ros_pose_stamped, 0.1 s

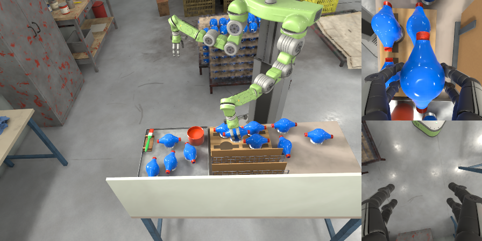R 262 -650 284, 0 0 -100, 84 55 0, 111, tips 19 -64 146, 18 64 147, -18 64 147, -18 -64 147. L 549 202 172, -15 15 -98, 70 72 0, 69, tips 20 43 146, 18 -42 146, -18 -41 146, -18 43 146. Base. Camera 1358 822 1396, -38 -57 -73, -74 66 -12
right_pose: {position: {x: 0.2618, y: -0.6498, z: 0.2843}, orientation: {x: -0.475, y: -0.880, z: 0.001, w: 0.000}}
right_gripper: {position: 0.1115}
right_thumb: {thumb_x: 0.0187, thumb_y: -0.0638, thumb_z: 0.1464}
right_index: {index_x: 0.0184, index_y: 0.0636, index_z: 0.1469}
right_middle: {middle_x: -0.0184, middle_y: 0.0637, middle_z: 0.1468}
right_ring: {ring_x: -0.0184, ring_y: -0.0637, ring_z: 0.1467}
left_pose: {position: {x: 0.5485, y: 0.2020, z: 0.1721}, orientation: {x: -0.373, y: -0.922, z: -0.041, w: 0.100}}
left_gripper: {position: 0.0693}
left_thumb: {thumb_x: 0.0197, thumb_y: 0.0435, thumb_z: 0.1462}
left_index: {index_x: 0.0184, index_y: -0.0418, index_z: 0.1462}
left_middle: {middle_x: -0.0184, middle_y: -0.0412, middle_z: 0.1462}
left_ring: {ring_x: -0.0184, ring_y: 0.0434, ring_z: 0.1460}
base: {forward: 0.0000, left: 0.0000, turn_left: 0.000}

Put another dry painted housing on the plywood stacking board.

right_pose: {position: {x: 0.2615, y: -0.6498, z: 0.2842}, orientation: {x: -0.475, y: -0.880, z: 0.000, w: 0.000}}
right_gripper: {position: 0.1123}
right_thumb: {thumb_x: 0.0187, thumb_y: -0.0645, thumb_z: 0.1463}
right_index: {index_x: 0.0184, index_y: 0.0642, index_z: 0.1469}
right_middle: {middle_x: -0.0184, middle_y: 0.0640, middle_z: 0.1468}
right_ring: {ring_x: -0.0184, ring_y: -0.0629, ring_z: 0.1465}
left_pose: {position: {x: 0.5705, y: 0.1673, z: 0.1463}, orientation: {x: -0.374, y: -0.922, z: -0.041, w: 0.095}}
left_gripper: {position: 0.0549}
left_thumb: {thumb_x: 0.0184, thumb_y: 0.0091, thumb_z: 0.1374}
left_index: {index_x: 0.0204, index_y: 0.0102, index_z: 0.1262}
left_middle: {middle_x: -0.0169, middle_y: 0.0108, middle_z: 0.1262}
left_ring: {ring_x: -0.0164, ring_y: -0.0106, ring_z: 0.1260}
base: {forward: 0.0001, left: 0.0001, turn_left: 0.000}
